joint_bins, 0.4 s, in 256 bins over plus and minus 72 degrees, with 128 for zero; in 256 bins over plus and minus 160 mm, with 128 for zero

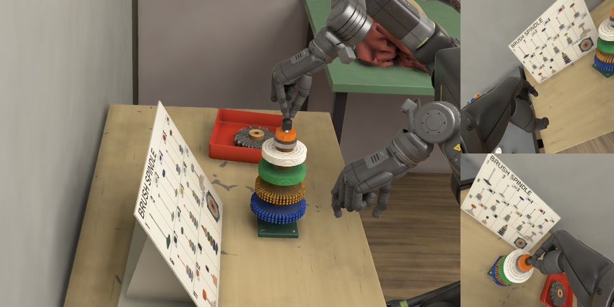R joints 137 7 -97 91 -90 83 -95, 490 73 285, 0 0 -100, 100 0 0, 0, tips 15 40 125, 17 51 125, 6 44 71, -10 40 63, -21 39 57. L joints 68 87 -23 127 87 -90 38, 394 365 242, 0 0 -100, -100 0 0, 36, tips 15 -12 124, 15 -81 125, 6 -44 74, -10 -40 66, -22 -39 59. Torso joints 174. Base. Camera 724 1479 1027, -7 -85 -51, -100 5 6

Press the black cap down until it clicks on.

127 128 127 129 127 127 129 1 128 128 128 128 128 128 128 128 126 128 128 127 128 129 126 128 128 128 128 128 128 128 94 128 128 128 128 128 128 128 128 128 128 128 128 128 128 128 128 128 128 128
